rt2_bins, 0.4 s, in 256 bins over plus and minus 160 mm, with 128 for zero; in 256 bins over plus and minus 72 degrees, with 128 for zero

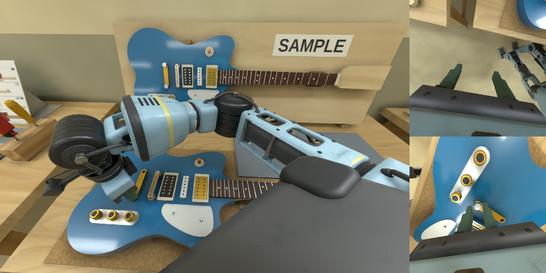R 429 49 927, 0 0 -100, 97 24 0, 22. L 354 400 1031, 0 0 -100, -59 -81 0, 70. Base. Head -32 45. Camera 187 -43 1303, 60 -37 -71, -53 -85 0

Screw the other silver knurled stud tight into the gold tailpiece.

0 123 99 158 128 128 140 194 128 128 128 128 128 128 95 128 128 128 128 128
